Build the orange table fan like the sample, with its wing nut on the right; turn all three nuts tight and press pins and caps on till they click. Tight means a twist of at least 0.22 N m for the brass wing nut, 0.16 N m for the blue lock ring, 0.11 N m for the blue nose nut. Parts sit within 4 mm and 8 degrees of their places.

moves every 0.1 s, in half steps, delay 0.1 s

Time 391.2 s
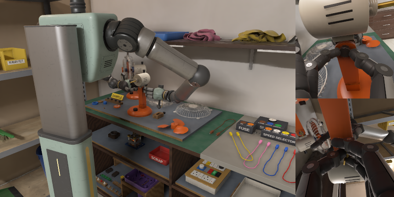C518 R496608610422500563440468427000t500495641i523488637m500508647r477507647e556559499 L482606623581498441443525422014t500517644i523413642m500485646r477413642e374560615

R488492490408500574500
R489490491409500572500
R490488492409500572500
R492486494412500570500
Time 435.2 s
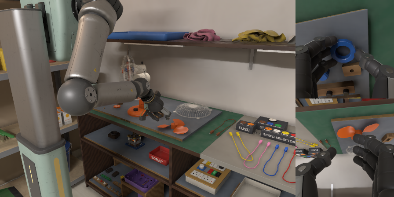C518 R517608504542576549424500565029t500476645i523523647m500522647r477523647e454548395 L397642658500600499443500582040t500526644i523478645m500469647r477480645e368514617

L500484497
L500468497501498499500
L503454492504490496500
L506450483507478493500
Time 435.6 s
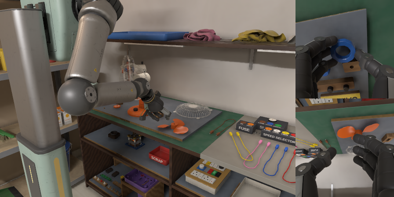C518 R518608505542576549424500565029t500476645i523523647m500522647r477523647e454548395 L398636657501600501440500580039t500526644i523479645m500469647r477480645e363509618

L513464472513462488500
L520482463519448480500e431488487
L523492457520440474500
L526492457517440471500
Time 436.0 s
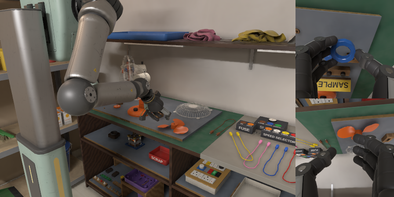C518 R517608504542576549424500565029t500476645i523523647m500522647r477523647e454548395 L402632650511598515416501555039t500526644i523479645m500469647r477480645e349506615

L526492457514440468500
L526494457513442467500
L523494457512444462500
L523494457510444461500
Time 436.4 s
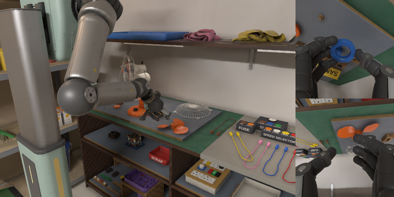C518 R517608504542576549424500565029t500476645i523523647m500522647r477523647e454548395 L408630642524592532403520515039t500526644i523479645m500469647r477480645e338509610

L523494457508446458500e478516485
L526494457506448456500
L530490456504450453500
L536484453504452451500
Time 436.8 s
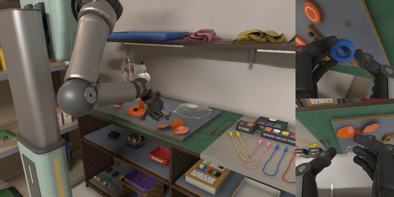C518 R517608504542576549424500565029t500476645i523523647m500522647r477523647e454549395 L414629634535580548416550479039t500526644i523479645m500469647r477480645e335514607

L542478451502454449500
L548470448500456446500
L558462447500460443500
L565456446498462442500e546572485
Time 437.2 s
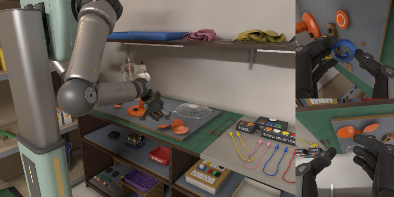C518 R517608504542576549424500565029t500476645i523523647m500522647r477523647e454549395 L424622623546565561452576456039t500526644i523479645m500469647r477480645e338525604

L568452446497464440500e555578480
L568452446497468440500
L569454445496470439500e543594447
L570452444494472437500e532600425
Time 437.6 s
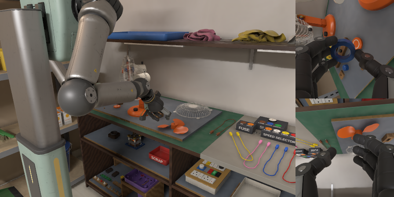C518 R518608504542576549424500565029t500476645i523523647m500522647r477523647e454548395 L437614614553549570494584446039t500526644i523479645m500469647r477480645e346537600

L566450445493476436500e522592415
L565450446492480435500t500478493i500509498r500507498e522584409
L568452446493482433500e527576405
L569452448493486433500e530568399
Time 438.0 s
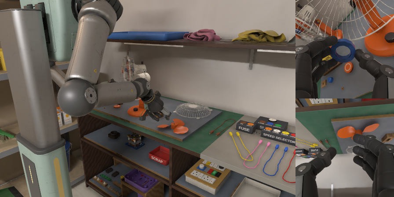C518 R517608504542576549424500565029t500476645i523523647m500522647r477523647e454549395 L453602601558524578547568443039t500526644i523479645m500469647r477480645e353561578

L567452449490490433500e529556398
L565456449489494434500e531548398
L550464457492496447500e528534415
L535474470495498462500e521522440
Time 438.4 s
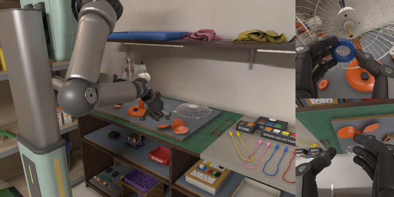C518 R518608504542576549424500565029t500476645i523523647m500522647r477523647e454548395 L465593592560505580573538443039t500526644i523479645m500469647r477480645e358569561

L519486485497500479500e510510469
hold
L497498500
hold
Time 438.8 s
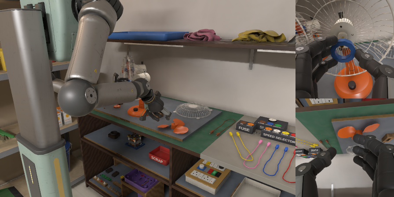C518 R518608504542576549424500565029t500476645i523523647m500522647r477523647e454548395 L469591589560499580578527443039t500526644i523479645m500469647r477480645e361572553

hold
hold
L499500501
hold
L496500501
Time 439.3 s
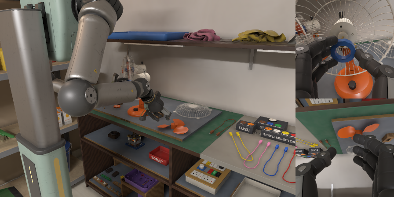C518 R518608504542576549424500565029t500476645i523523647m500522647r477523647e454548395 L469591589560499580577527443039t500526644i523479645m500469647r477480645e361572553

hold
hold
hold
L503500506
L509498513e500502494
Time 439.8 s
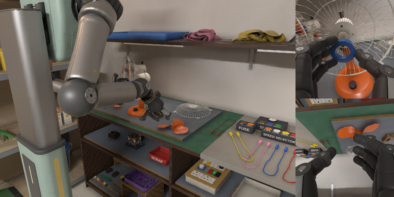C518 R518608504542576549424500565029t500476645i523523647m500522647r477523647e454548395 L469591589560499580577527443039t500526644i523479645m500469647r477480645e361572553

L516498523e501504489
L523498531499500501500e503504489
L524496535e509502492
L523496534e511500501
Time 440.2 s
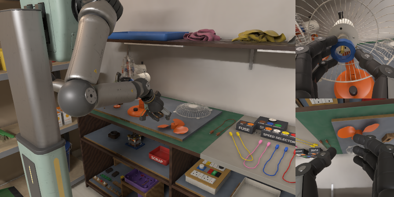C518 R518608504542576549424500565029t500476645i523523647m500522647r477523647e454548395 L474590596560500580577527443039t500526644i523479645m500469647r477480645e362573551

L517498528
L511498517
L504498507500502500500
hold
